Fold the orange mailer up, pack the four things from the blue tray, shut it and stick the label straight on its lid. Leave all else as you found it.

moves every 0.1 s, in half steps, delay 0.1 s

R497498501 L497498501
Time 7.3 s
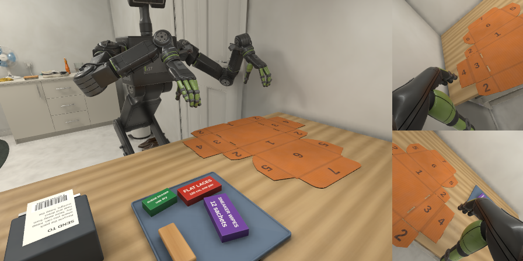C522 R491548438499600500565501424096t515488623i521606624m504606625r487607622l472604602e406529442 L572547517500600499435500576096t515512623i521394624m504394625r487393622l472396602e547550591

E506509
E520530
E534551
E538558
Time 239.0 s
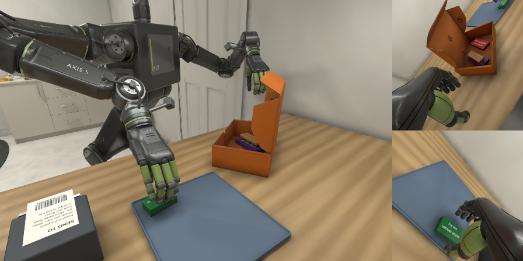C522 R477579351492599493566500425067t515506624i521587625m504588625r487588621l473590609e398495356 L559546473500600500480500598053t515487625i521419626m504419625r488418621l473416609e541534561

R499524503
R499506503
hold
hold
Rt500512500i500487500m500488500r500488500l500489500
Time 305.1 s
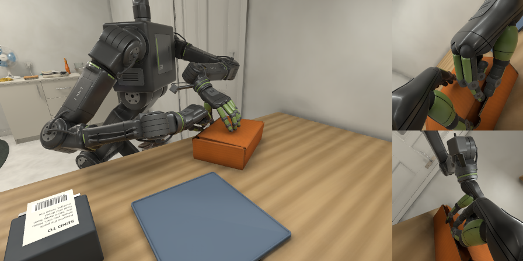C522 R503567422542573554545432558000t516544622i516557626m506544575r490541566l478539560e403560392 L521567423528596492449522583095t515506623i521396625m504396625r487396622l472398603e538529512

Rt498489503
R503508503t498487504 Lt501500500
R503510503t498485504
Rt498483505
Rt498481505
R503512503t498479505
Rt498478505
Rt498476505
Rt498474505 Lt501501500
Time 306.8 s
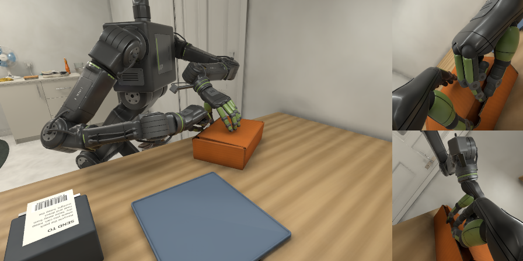C522 R503566423542572555544431557000t515542623i516557626m506544575r490541566l478539560e403560392 L521567423528596492449522583094t515506624i521396625m504396625r487396622l472398603e538529512

Rt499465504
R502514500t499465503
R502512500t499464503
L500498500500500500500
Rt499466503 L500494500500500498500
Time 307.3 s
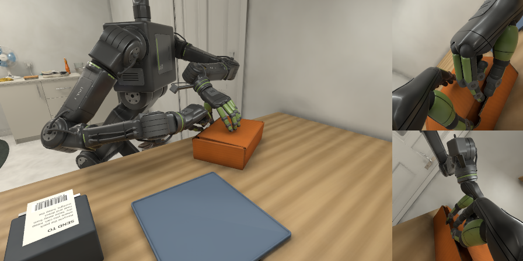C522 R504566423542572555544431557000t515539623i516557626m506544575r490541566l478539560e403560392 L521567423528596492449522583094t516506624i521396625m504396625r487396622l472398603e538529512

L500490502499500496500
R500512498 L498486500497500495500
L498484500
L499488502499500496500
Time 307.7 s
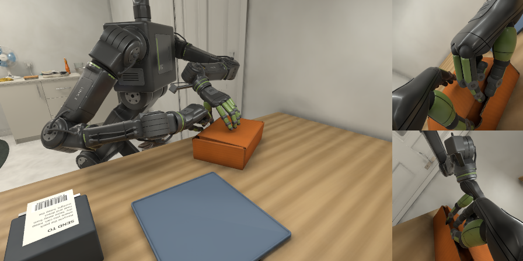C522 R504566423542572555544431557000t515539623i516557626m506544575r490541566l478539560e403560392 L521565423531594490450526583095t516506624i521396625m504396625r487396622l472398603e538529512

Rt499467503 L500488502499500494500
L500490500
L500492500499498496500t499498500
L502492501497498495500t499497501
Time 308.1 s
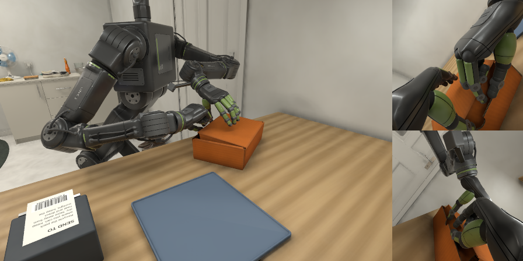C522 R504566423542572555544431557000t515538623i516557626m506544575r490541566l478539560e403560392 L520563423534593489451528582096t518509623i521396625m504396625r487396622l472398603e538528511

L502490501497500495500t498498501
hold
L502498500t497497500
hold
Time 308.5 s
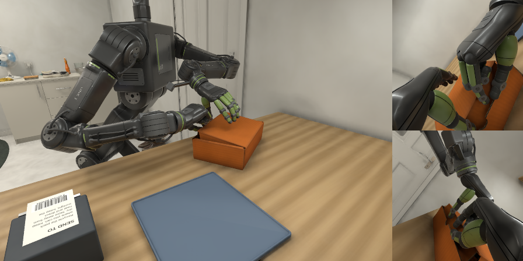C522 R504566423542572555544431557000t515538623i516557626m506544575r490541566l478539560e403560392 L520561423537592487451531582096t518510623i521396625m504396625r487396622l472398603e538527511

Lt496496500
Rt500468503 Lt496496501
Lt496496501
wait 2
L506502501503500505500t496496501
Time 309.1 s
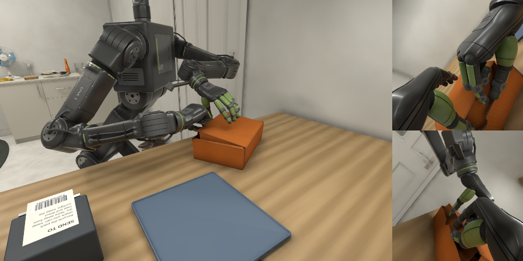C522 R504566423542572555544431557000t515538623i516557626m506544575r490541566l478539560e403560392 L520561423537592488451530582096t516509623i521396625m504396625r487396622l472398603e538527511

L511504502508500515500
L515506511509500521500t496497500
L517508519512502524500t495497500
R502506500 L510506526512502524500e511492528
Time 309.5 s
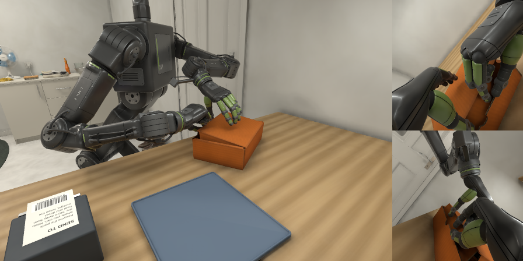C522 R504566423542572555544431557000t515538623i516557626m506544575r490541566l478539560e403560392 L522563425523597494448517583096t515508623i521396625m504396625r487396622l472398603e539527514

R502496500 L503502532509500522500
R497492497 L497498531508500519500t499499500
R491492496t499475502 L496498528508500515500t502502501
R483494496t499480502 L497500523504500509500t503503500
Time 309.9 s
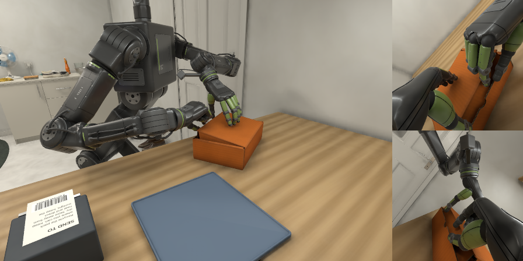C522 R503563422542573554545432558010t516525626i516557626m506544575r490541566l478539560e402560391 L521563432509600501446504584096t512507624i521396625m504396625r487396622l472398603e541527520

R478496495t499489501 L498500517503500505500t503503500
R479492497t500518499 L498504511501500504500i500501500
R481492496t500525498 L497508507500500502500
R485494497t500521497 L499514504
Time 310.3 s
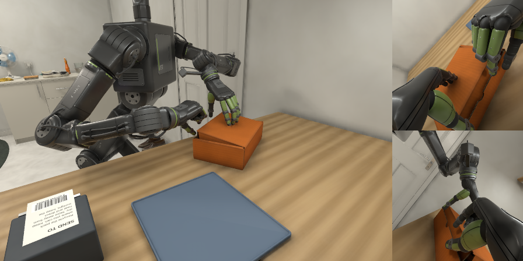C522 R498562421542573554545432558010t515526627i516557626m506544575r490541566l478539560e398558393 L521564434506600502446502584096t515510623i521396625m504395625r487396622l472398603e541527522

R491496496 L499514502m500501500
R493498497 L500514502
L500512502
R500498502 L500508502
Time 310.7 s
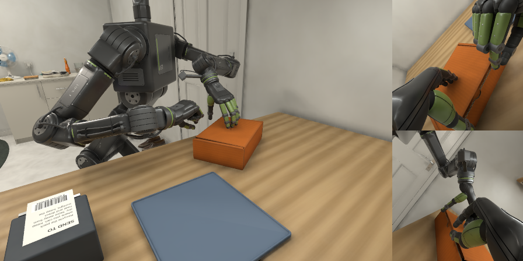C522 R497562420542573554545432558000t515536624i516557626m506544575r490541566l478539560e397557393 L521567434507600502446502584096t515510623i521397625m504396625r487396622l472398603e540529522

L500504502m499501500
hold
hold
Lm499501501
L502502501
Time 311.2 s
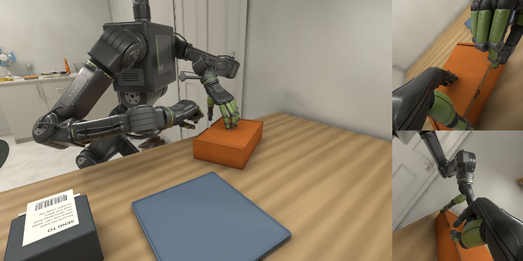C522 R497562420542573554545432558000t515536624i516557626m506544575r490541566l478539560e397557393 L521567434507600502446502584096t515510623i521397625m504396625r487396622l472398603e540529522

L502506501
L501506504
L501506504
hold
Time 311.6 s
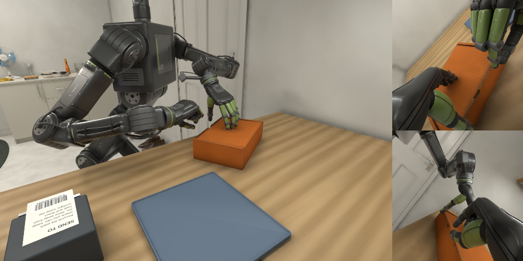C522 R497562420542573554545432558000t515536624i516557626m506544575r490541566l478539560e397557393 L521567434507600501446503584096t515510623i521397625m504396625r487396622l472398603e540529523

L502508501
Lm500501501
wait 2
R492482485502510500500t500491500i499509500 L504480507
R483464469506522499500t500485500i499515500 L507452511
R474456457508528498500t500486500 L516434515500502502500
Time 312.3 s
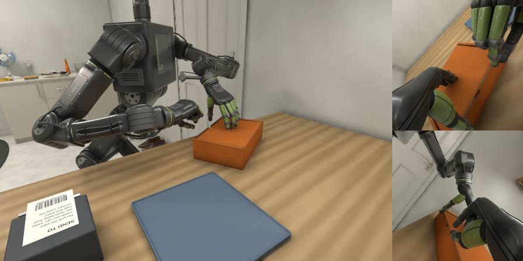C522 R496559417545572553548431554005t515533624i516561626m506544575r490541566l478539560e394556396 L521565435507600501446502584096t515510623i521397625m504397626r487396622l472398603e541527523

R469456448508532498500 L525436521499504502500t500492501i500506501m500504499r500506500l500503501
R468468440508534500500 L532456521496510501500t500485501i500514501m500510499r500512500l500507504
R469480435510534500500e468486548 L533478519494516501500i500513500m500510499r500512500
R470486431510534498500e474488547 L537488518492518502500t500489500i500511500m500512500r500511500l500506503
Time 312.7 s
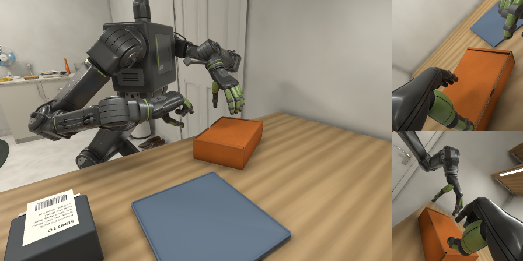C522 R490551405557569545559428536022t515521624i515572626m506544575r490541566l478539560e385553407 L526554438506600499451504587080t515500625i521406626m504404625r487404622l472402606e543522531

R469490429508534498500e481492543 L541492519490518502500t500489500i500510500m500512500r500512500l501513503
R469490429508534498500e486496536 L544494521490518502500t500487500i500512500m500512500r500512500l501508502
R469490429510536500500e489496531 L546494520490518502500t500488500i500511500m500512500r500512500l500513501
R469490429510536500500e492496527 L546494520492518502500t500490500i500512500m500512500r500512500l500512500
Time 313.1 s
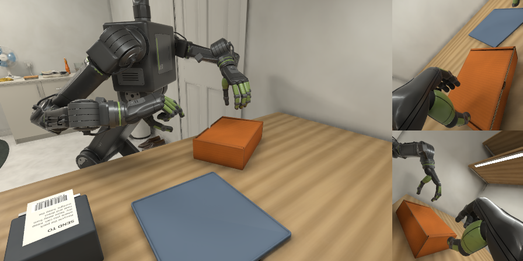C522 R484549388568565533564425515022t515521624i515572626m506544575r490541566l478539560e382551415 L535552442504600492464509593052t515486625i521420626m504418625r488418622l473414609e543522543

R469490429508534498500e495496522 L546494522492518502500t500491500i500511500m500512500r500512500l500512500
R471490429508534498500e496496517 L546494522490518502500t500493500i500506500m500505500r500505500l500510500
R472490431508534498500e495496513 L546494522490516502500t500497500i500504500m500505500r500504500l500505500
R472488431508534498500 L546496520492516502500m500501500r500502500l500503500
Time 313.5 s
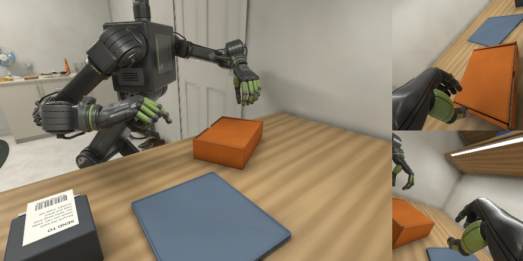C522 R478547371576563519565424492022t515521624i515572626m506544575r490541566l478539560e381550419 L545551446501599485476515596030t515476625i521431626m504430625r488430622l473428609e541521553

R472488431510534498500 L544496521492518502500t500495499i500504499m500503500
R471488429508534498500 L546494520490518500500t500499500i500501500m499500500
R472488431508534498500e492490500 L546494520490518500500t500499500m500501500
R475488436508534498500e489484496 L546494522492518502500
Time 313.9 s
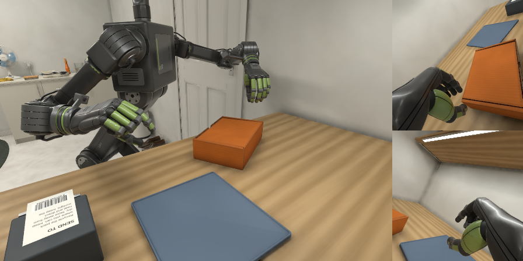C522 R471545354579561503559425470022t515521624i515572626m506544575r490541566l478539560e380549420 L555549450498598479489521597025t515473624i521434625m504432625r488432622l473430609e540522557

R476490442506530499500 L546496522492518502500i500499500
R482492457504522499500 L546494520492518502500
R490494474504514499500e501502498 L546494520492518502500
R497496488e504506499 L546494520490518500500
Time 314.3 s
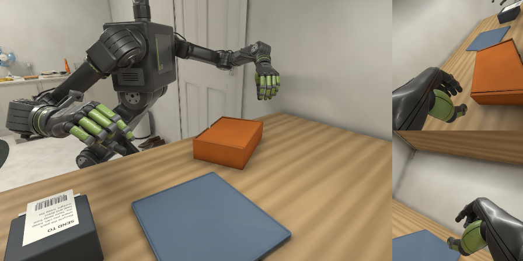C522 R467543342579561491551427455022t515521624i515572626m506544575r490541566l478539560e378548419 L565548454493596473502527596026t515474625i521433626m504432625r488432622l473430609e539524556

R500498498500502500500 L548496520490518500500
L545496518492518502500
L539494518494516501500
L532494515494512499500
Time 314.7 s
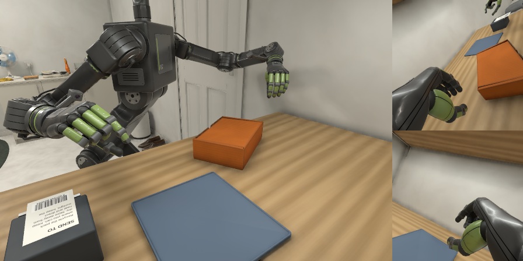C522 R467543341579561490550427454022t515521624i515572626m506544575r490541566l478539560e379548419 L575547458487594468515533593026t515474625i521433626m504432625r488432622l473430609e541525551

L523496511496510499500
L516498509496508501500
L514498507
L507498504500502500500
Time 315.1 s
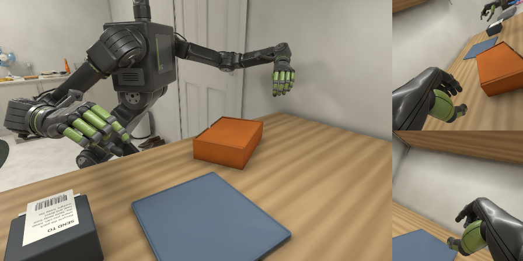C522 R467543341579561490550427454022t515521624i515572626m506544575r490541566l478539560e379548419 L580547460485593466521537591026t515474625i521433626m504432625r488432622l473430609e541524547

L502498501
hold
hold
hold
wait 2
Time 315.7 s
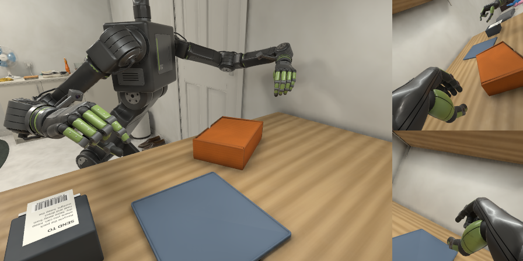C522 R467543341579561490550427454022t515521624i515572626m506544575r490541566l478539560e379548419 L580547460485593466522537591026t515474625i521433626m504432625r488432622l473430609e542524547

L503500503
hold
hold
hold
B497500495
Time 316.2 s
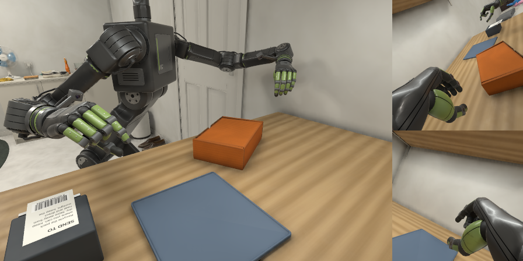C522 R467543341579561490550427454022t515521624i515572626m506544575r490541566l478539560e379548419 L581547461485593466522537591026t515474625i521433626m504432625r488432622l473430609e542524547

B490501481
B481503464
B474505449
B470506443
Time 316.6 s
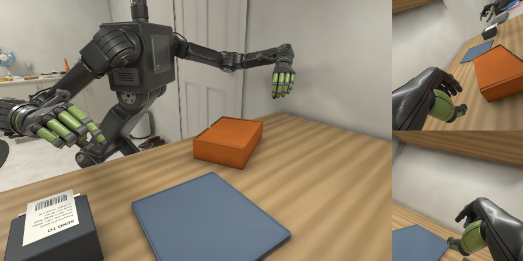C522 R446544342577561482546427449022t515521624i515572626m506544575r490541566l478539560e366548429 L571547450481593468530537588026t515474625i521433626m504432625r488432622l473430609e541524540

B471505445
B476504455
B486502472
hold
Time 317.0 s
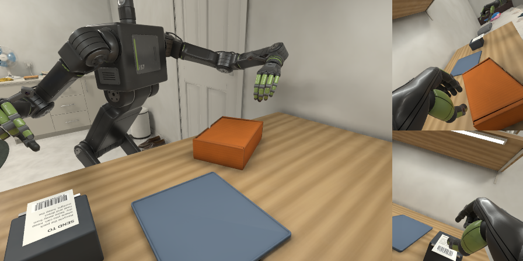C522 R416543349574560471538427444022t515521624i515572626m506544575r490541566l478539560e350548444 L554546438478593471542537583026t515474625i521433626m504432625r488432622l473430609e538524530

hold
hold
hold
L496496504
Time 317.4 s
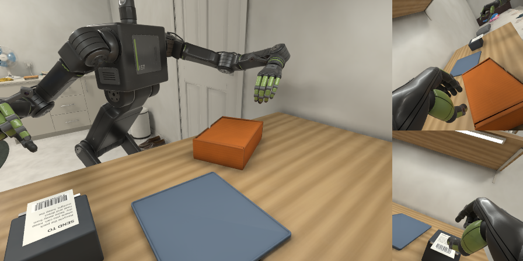C522 R418544348574561472538427444022t515521624i515572626m506544575r490541566l478539560e350548444 L556547437477593471542537583026t515474625i521433626m504432625r488432622l473430609e538524530

hold
hold
hold
hold
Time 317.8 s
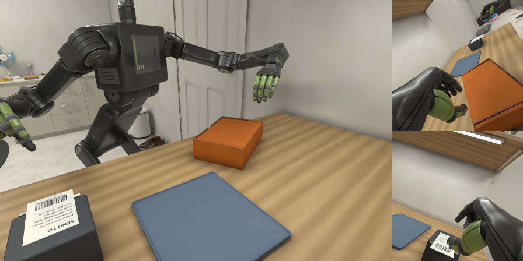C522 R417543348574561471538427444022t515521624i515572626m506544575r490541566l478539560e350548444 L556547437477593471542537583026t515474625i521433626m504432625r488432622l473430609e538524530

E488499
E462497
E432494
E412493
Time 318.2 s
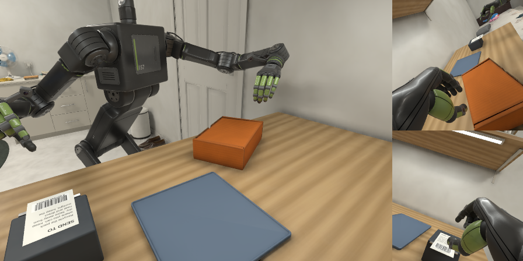C522 R417543348574561471538427444022t515521624i515572626m506544575r490541566l478539560e350548444 L556547437477593471542537583026t515474625i521433626m504432625r488432622l473430609e538524530

E413493
E437495
hold
hold
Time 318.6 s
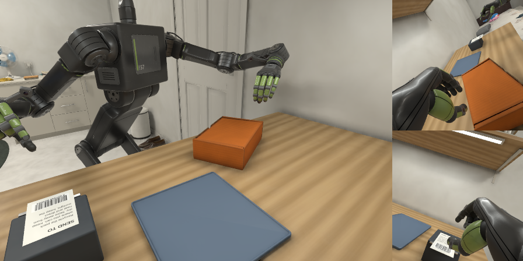C522 R417543348574561471538427444022t515521624i515572626m506544575r490541566l478539560e350548444 L556547437477593471542537583026t515474625i521433626m504432625r488432622l473430609e538524530

hold
hold
hold
hold
R502514504
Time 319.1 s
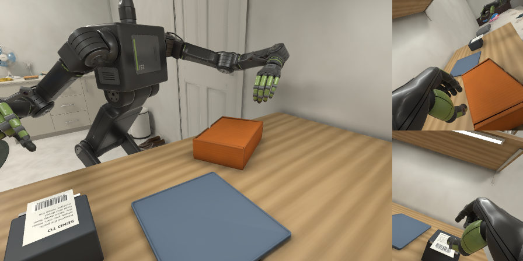C522 R417543348574561471538427444022t515521624i515572626m506544575r490541566l478539560e350548444 L556547437477593471542537583026t515474625i521433626m504432625r488432622l473430609e538524530

R503530510
R503546512
R503554512500498500500
R504546511
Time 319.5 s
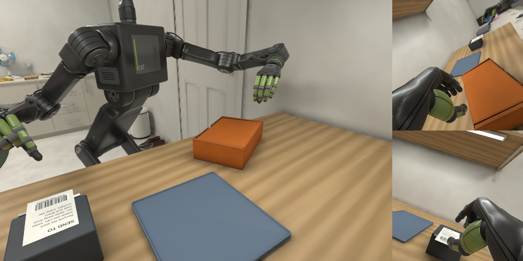C522 R418553350574560472538426444022t515521624i515572626m506544575r490541566l478539560e355554447 L556547437477593471542537583026t515474625i521433626m504432625r488432622l473430609e538524530

R503532510
R501516506
R500504503
hold
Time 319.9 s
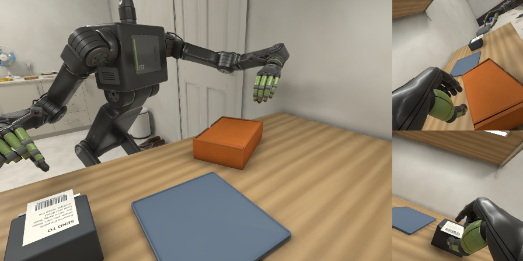C522 R418557351575560472538426444022t515521624i515572626m506544575r490541566l478539560e358556449 L556547437477593471542537583026t515474625i521433626m504432625r488432622l473430609e538524530

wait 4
R499498502
hold
hold
hold
R506520495492498494500
R514540488483498487500e558554494
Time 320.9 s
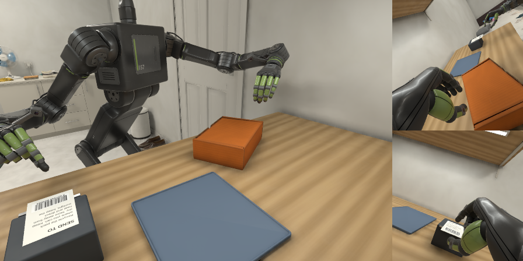C522 R418559350576558471538425446022t515521624i515572626m506544575r490541566l478539560e360558449 L556547437477593471542537583026t515474625i521433626m504432625r488432622l473430609e538524530

R522548481477498485500e571560486
R523544477478498486500
R522528474487498490500
R522510474
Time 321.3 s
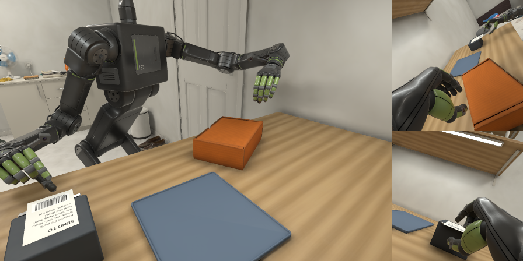C522 R424567345582545464529414458022t515521624i515572626m506544575r490541566l478539560e373569444 L556547437477593471542537583026t515474625i521433626m504432625r488432622l473430609e538524530

R521502473
R518500473
R512498484
hold
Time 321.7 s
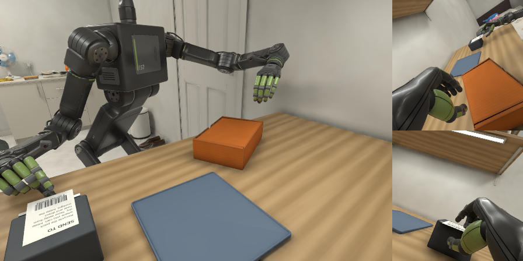C522 R428568339582545464530414459022t515521624i515572626m506544575r490541566l478539560e375570439 L556547437477593471542537583026t515474625i521433626m504432625r488432622l473430609e538524530

hold
R499496502498500499500
R499498502
hold
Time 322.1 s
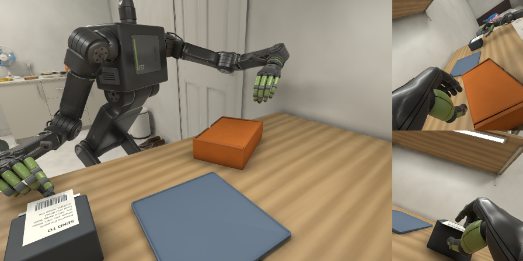C522 R428568339582545464529414459022t515521624i515572626m506544575r490541566l478539560e375570438 L556547437477593471542537583026t515474625i521433626m504432625r488432622l473430609e538524530

Rt500505500i500494500
hold
Rt500505500i500494500
Rt500504500i500494500
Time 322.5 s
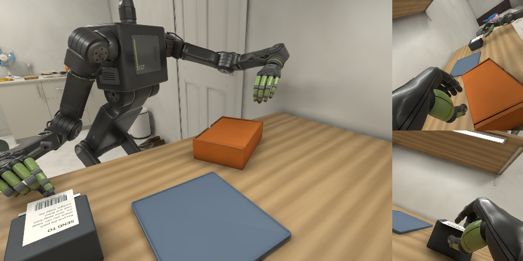C522 R428568339582545464529414459015t515526624i515567626m506544575r490541566l478539560e375570439 L556547437477593471542537583026t515474625i521433626m504432625r488432622l473430609e538524530

Rt500504500i500494500
Rt500504500i500493500
Rt500504500i501493500
Rt500504500i501493500
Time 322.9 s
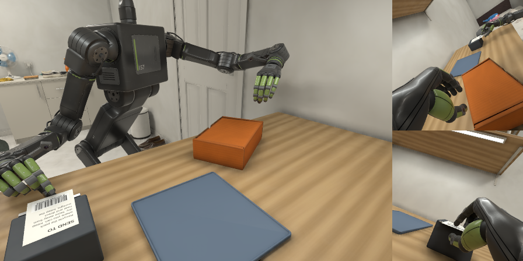C522 R428568339582545464529414459007t515530624i516559626m506544575r490541566l478539560e375570439 L556547437477593471542537583026t515474625i521433626m504432625r488432622l473430609e538524530

Rt500504500i501493499
Rt500504500i501493499
Rt500504500
Rt500504500
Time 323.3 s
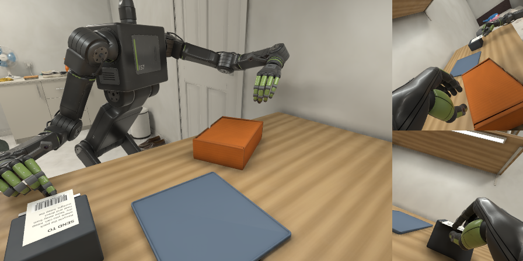C522 R428568339582545464529414459000t515535624i517552625m506544575r490541566l478539560e375570439 L556547437477593471542537583026t515474625i521433626m504432625r488432622l473430609e538524530

Rt500504500
Rt500505500i499500500
Rt500505500i500501500
Rt500505500
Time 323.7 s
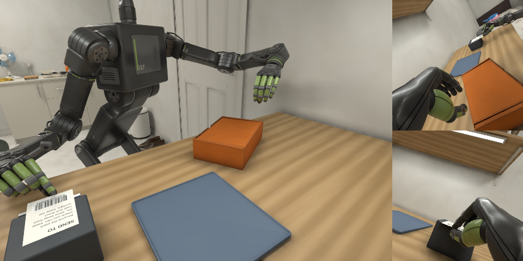C522 R428568339582545464529414459000t515539625i517552626m506544575r490541566l478539560e375570439 L556547437477593471542537583026t515474625i521433626m504432625r488432622l473430609e538524530

Rt500504499i501496499m500500499
Rt500505498i501493498m500500498r500500499l501500499
Rt500500499i500497499
Rt500493500i499507500m500499500r500499500l501500500
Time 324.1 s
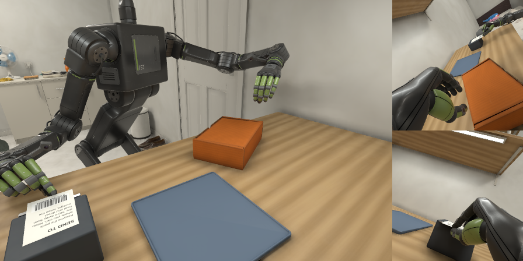C522 R427568339582545464529414459000t515540624i517551625m506544573r490541565l479539559e375570439 L556547437477593471542537583026t515474625i521433626m504432625r488432622l473430609e538524530

Rt500488500i498516501m500500501r500500501
Ri498515500r500500501
Ri499509500
hold
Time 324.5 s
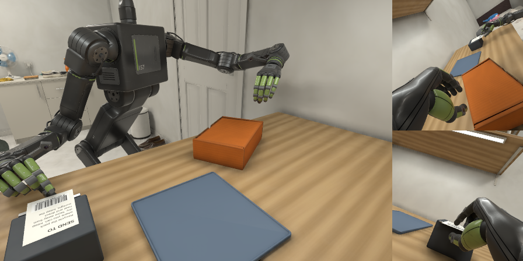C522 R428568339582545464529414459011t515529624i515566626m506544574r490540566l479539560e375570439 L556547437477593471542537583026t515474625i521433626m504432625r488432622l473430609e538524530

hold
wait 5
R500496500
R502496497
R504498491
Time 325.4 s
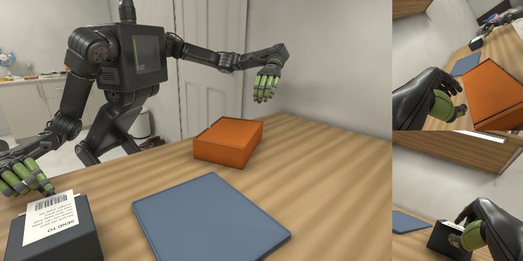C522 R428568339582545464529414459012t515528624i515566626m506544574r490540566l479539560e375570438 L556547437477593471542537583026t515474625i521433626m504432625r488432622l473430609e538524530

R507498488
R507496488
R504498488
R503498492
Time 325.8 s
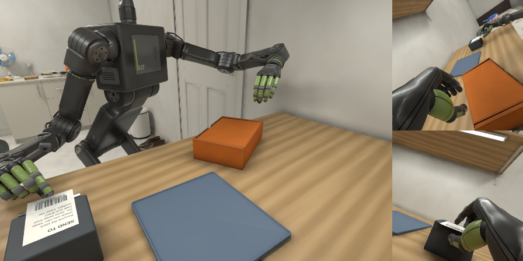C522 R429568336582545464529414459012t515528624i515566626m506544574r490540566l479539560e376571435 L556547437477593471542537583026t515474625i521433626m504432625r488432622l473430609e538524530

R502498497
hold
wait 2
Rt500506500i500494500
hold
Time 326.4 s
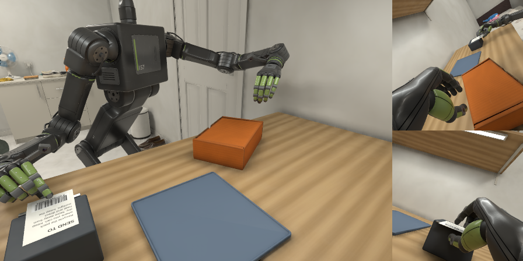C522 R429568335582545464529414459012t515528624i515566626m506544574r490540566l479539560e376571434 L556547437477593471542537583026t515474625i521433626m504432625r488432622l473430609e538524530

Rt500506500i501494500
Rt500505500i501494500
Rt500504500i501494500
Rt500505500i501494500
